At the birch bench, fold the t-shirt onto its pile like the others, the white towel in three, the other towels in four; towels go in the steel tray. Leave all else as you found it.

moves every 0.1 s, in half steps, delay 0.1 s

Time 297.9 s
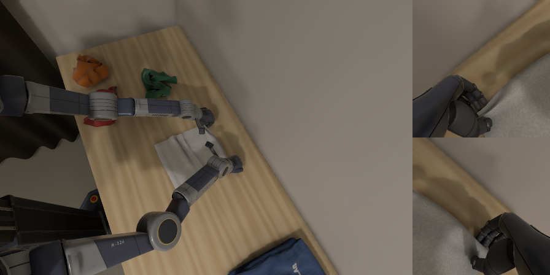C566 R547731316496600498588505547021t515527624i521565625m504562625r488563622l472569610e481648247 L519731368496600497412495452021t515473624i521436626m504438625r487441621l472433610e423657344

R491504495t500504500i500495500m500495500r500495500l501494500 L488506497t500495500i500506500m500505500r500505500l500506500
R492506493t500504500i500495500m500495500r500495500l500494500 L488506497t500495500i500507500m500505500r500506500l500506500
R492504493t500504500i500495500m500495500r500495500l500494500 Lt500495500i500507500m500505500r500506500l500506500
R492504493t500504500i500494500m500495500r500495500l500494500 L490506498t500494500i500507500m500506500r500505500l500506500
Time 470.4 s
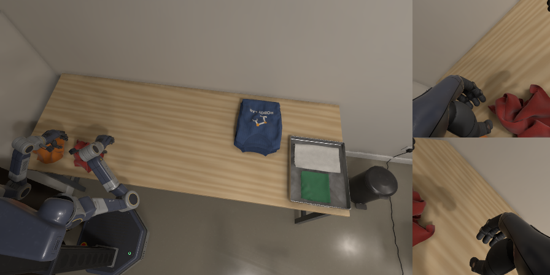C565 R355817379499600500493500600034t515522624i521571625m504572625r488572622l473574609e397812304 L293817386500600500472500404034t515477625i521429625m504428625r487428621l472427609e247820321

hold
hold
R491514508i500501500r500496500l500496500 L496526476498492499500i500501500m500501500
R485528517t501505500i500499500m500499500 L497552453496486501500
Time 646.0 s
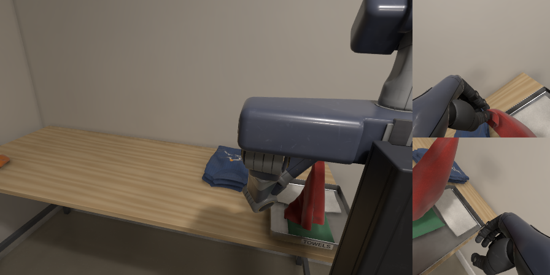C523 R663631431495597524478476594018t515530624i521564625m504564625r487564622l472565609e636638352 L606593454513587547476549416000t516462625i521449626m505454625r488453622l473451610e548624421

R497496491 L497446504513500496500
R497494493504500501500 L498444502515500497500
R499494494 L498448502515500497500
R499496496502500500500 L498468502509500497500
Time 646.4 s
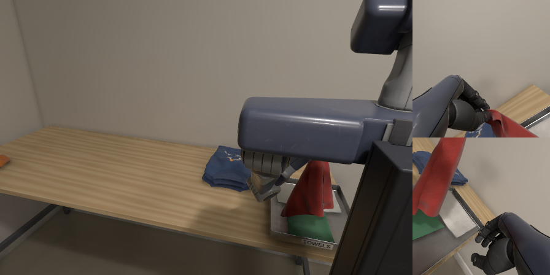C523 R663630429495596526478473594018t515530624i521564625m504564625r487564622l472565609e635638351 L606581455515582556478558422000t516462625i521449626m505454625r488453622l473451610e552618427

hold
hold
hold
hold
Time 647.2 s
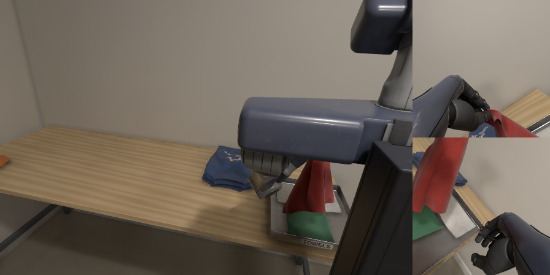C523 R663630430494596527478473594018t515530624i521564625m504564625r487564622l472565609e634638351 L606580455516581557478559422000t516462625i521449626m505454625r488453622l473451610e552617428

B501518500
B501524500
L490498500 B501531500
B501537500
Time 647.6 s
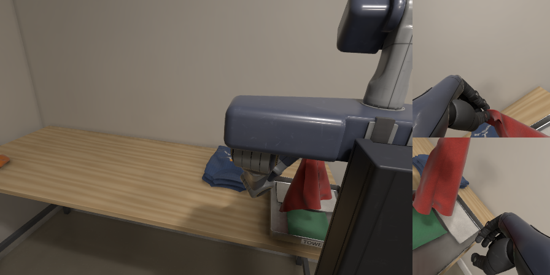C523 R653630432495596527478473594018t515530624i521564625m504564625r487564622l472565609e624638354 L595580458516581557478559422000t516462625i521449626m505454625r488453622l473451610e542617430

B501543499
B501548499
B501554500
B501558500
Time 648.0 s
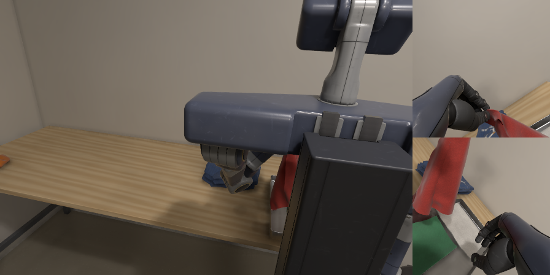C523 R633630437494596527479473594018t515530624i521564625m504564625r487564622l472565609e604638359 L576580463516581557478559422000t516462625i521449626m505454625r488453622l473451610e522617436

B501562500
B502565500
B502567499
B502569499
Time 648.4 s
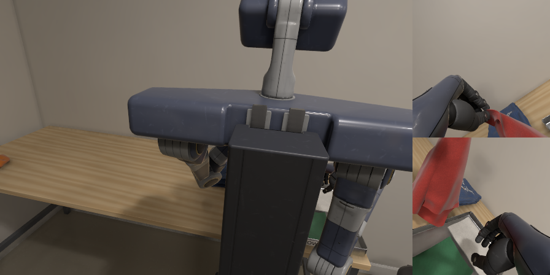C523 R605630444495596527479473594018t515530624i521564625m504564625r487564622l472565609e577638366 L548580470516581556478559422000t516462625i521449626m505454625r488453622l473451610e495617443

B502571500
B502572500
B501572500
B501571499
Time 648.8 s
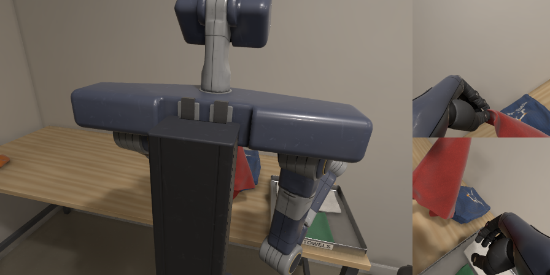C523 R575630452495596527479473594018t515530624i521564625m504564625r487564622l472565609e546638374 L518580478516581556478559422000t516462625i521449626m505454625r488453622l473451610e465617451

B502569499
B502567500
B502564500
B502561500
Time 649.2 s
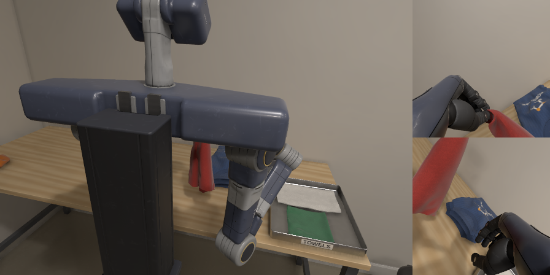C523 R546630460495596527479473594018t515530624i521564625m504564625r487564622l472565609e518638382 L489580486516581556478559422000t516462625i521449626m505454625r488453622l473451610e436617458

B501557500
B501553499
B501548499
B501542500
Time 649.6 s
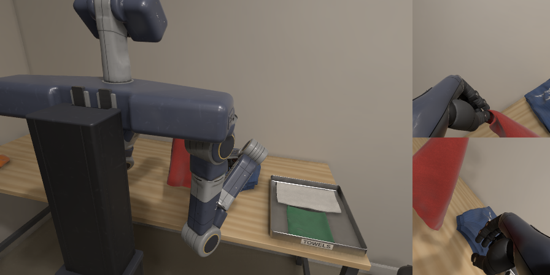C523 R523629466495596527479473594018t515530624i521564625m504564625r487564622l472565609e495638388 L466580492516581556478559422000t516462625i521449626m505454625r488453622l473451610e413617465

B501536500
B501530500
B501524500
B500517500
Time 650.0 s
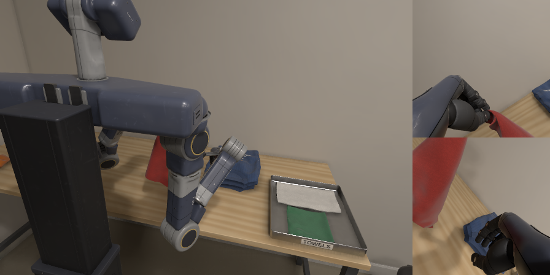C523 R510630470495596527479473594018t515530624i521564625m504564625r487564622l472565609e481638391 L452580496516581556478559422000t516462625i521449626m505454625r488453622l473451610e400617468

B500510500
B500504500
B502506500
B506514500
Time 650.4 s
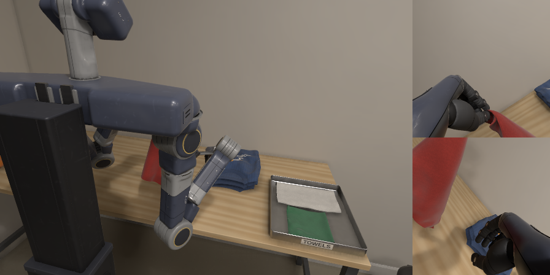C523 R507630470495596527479473594018t515530624i521564625m504564625r487564622l472565609e478638392 L450580496516581557477559422000t516462625i521449626m505454625r488453622l473451610e397617469

B510523499
B512532499
B515540500
B518547500
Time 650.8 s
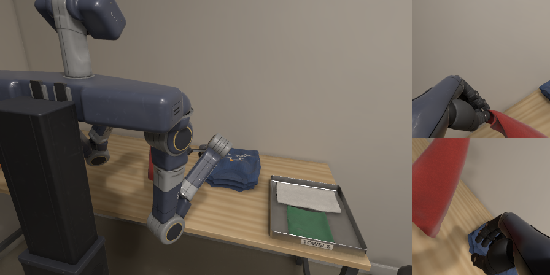C523 R495630479495596527479473594018t515530624i521564625m504564625r487564622l472565609e467638400 L438580505516581556477559422000t516462625i521449626m505454625r488453622l473451610e385617477

B520553500
B521557500
B523560499
B524563499
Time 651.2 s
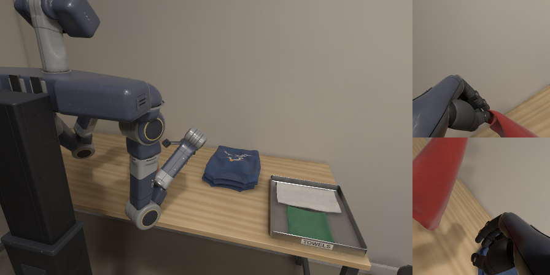C523 R474630493495596527479473594018t515530624i521564625m504564625r487564622l472565609e445638415 L417580519516581556477559422000t516462625i521449626m505454625r488453622l473451610e363617492

B525564500
B524563500
B523561499
B522559499
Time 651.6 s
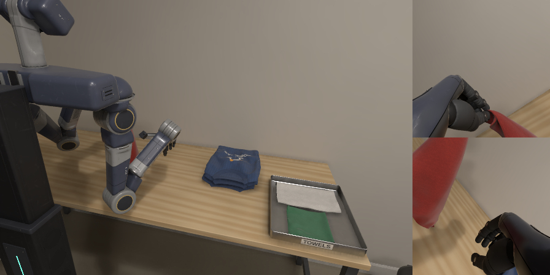C523 R449630510495596527479473594018t515530624i521564625m504564625r487564622l472565609e420638432 L392580537516581556477559422000t516462625i521449626m505454625r488453622l473451610e339617509

B521554500
B519549500
B516542500
B513535500
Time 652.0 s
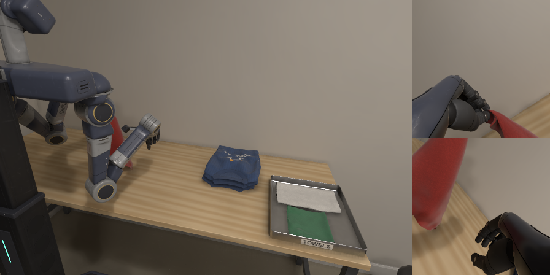C523 R430630524495596527479473594018t515530624i521564625m504564625r487564622l472565609e401638445 L373580550517581556477559422000t516462625i521449626m505454625r488453622l473451610e320617523

B510527500
B507518499
B504509500
hold
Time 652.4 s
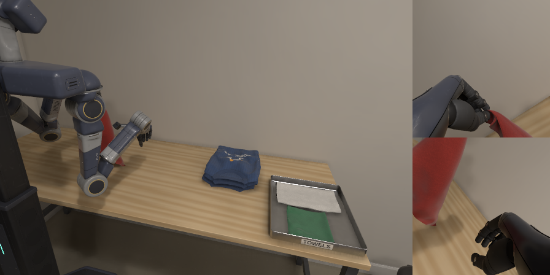C523 R422629529495596527479473594018t515530624i521564625m504564625r487564622l472565609e393638450 L365580555517581556477559422000t516462625i521449626m505454625r488453622l473451610e313617528

hold
hold
hold
hold
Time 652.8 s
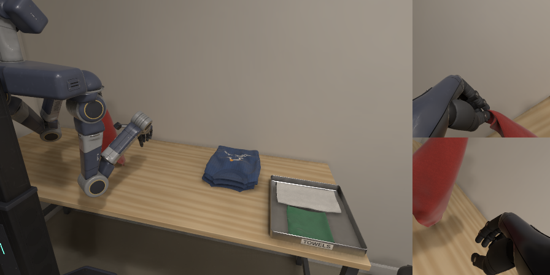C523 R423630528495596527479473594018t515530624i521564625m504564625r487564622l472565609e394638451 L366580555516581556477559422000t516462625i521449626m505454625r488453622l473451610e313617528

hold
hold
hold
hold
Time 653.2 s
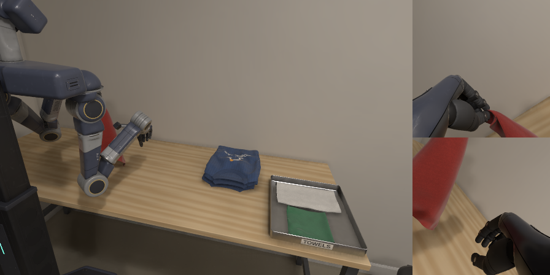C523 R423630529495596527479473594018t515530624i521564625m504564625r487564622l472565609e394638451 L366580555516581556477559422000t516462625i521449626m505454625r488453622l473451610e312617528

hold
hold
hold
hold
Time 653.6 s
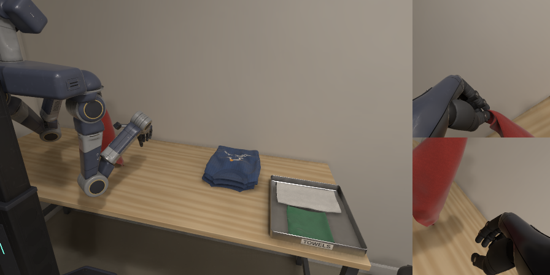C523 R423630529495596527479473594018t515530624i521564625m504564625r487564622l472565609e394638451 L366580555516581556477559422000t516462625i521449626m505454625r488453622l473451610e313617528

hold
hold
hold
hold
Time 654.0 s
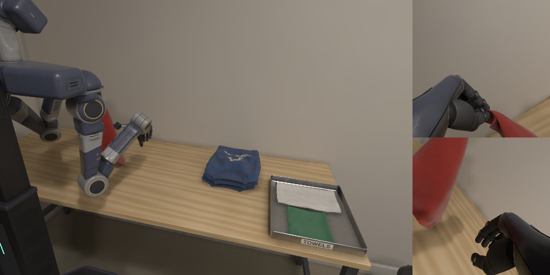C523 R423630529495596527479473594018t515530624i521564625m504564625r487564622l472565609e394638451 L366580555516581556477559422000t516462625i521449626m505454625r488453622l473451610e313617528

hold
hold
hold
hold
